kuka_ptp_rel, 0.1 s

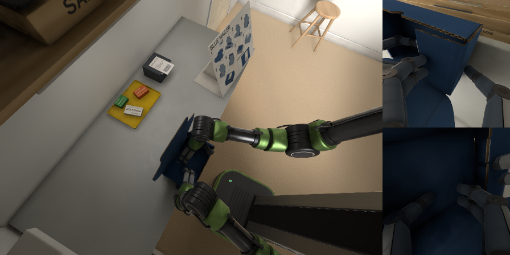R joints -20 9 85 -5 -96 -60, 508 -3 834, 11 55 -83, 14 82 56, 37, tips 0 -28 145, 12 25 147, -12 25 146. L joints -14 -7 108 -14 -87 -67, 479 97 869, 33 -48 -81, 3 87 -50, 61, tips 0 39 146, 12 -41 147, -12 -38 147. Torso joints 696. Base. Camera 470 178 1617, 10 -38 -92, -89 -45 9

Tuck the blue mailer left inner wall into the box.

R: GRIP(58.5)
L: PTP_REL {A1 -1.79, A2 0.47, A3 -0.75, A4 -2.55, A5 -0.90, A6 0.90}
L: GRIP(52.0)
L: SET_thumb({thumb_x 0.0, thumb_y -2.5, thumb_z 0.0})
L: SET_index({index_x 0.0, index_y 1.0, index_z 0.0})
L: SET_middle({middle_x 0.0, middle_y 2.7, middle_z 0.0})
